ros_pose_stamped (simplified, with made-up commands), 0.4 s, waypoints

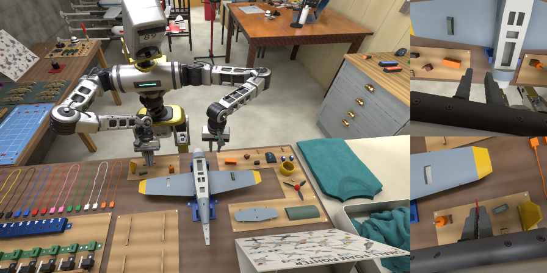R 329 -33 77, 49 -1 -87, -2 -100 0, 5. L 359 271 178, 0 0 -100, -18 -98 0, 24. Base. Camera 913 159 851, -68 8 -72, 12 99 0
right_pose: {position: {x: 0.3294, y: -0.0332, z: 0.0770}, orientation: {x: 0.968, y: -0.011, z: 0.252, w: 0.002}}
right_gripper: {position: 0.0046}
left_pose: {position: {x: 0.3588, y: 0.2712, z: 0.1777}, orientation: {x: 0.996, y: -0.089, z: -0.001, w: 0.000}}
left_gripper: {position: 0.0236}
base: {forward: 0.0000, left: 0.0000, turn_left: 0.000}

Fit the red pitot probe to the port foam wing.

right_pose: {position: {x: 0.3556, y: -0.0342, z: 0.0671}, orientation: {x: 0.940, y: -0.010, z: 0.340, w: 0.004}}
right_gripper: {position: 0.0047}
left_pose: {position: {x: 0.3589, y: 0.2711, z: 0.1777}, orientation: {x: 0.996, y: -0.086, z: -0.003, w: 0.002}}
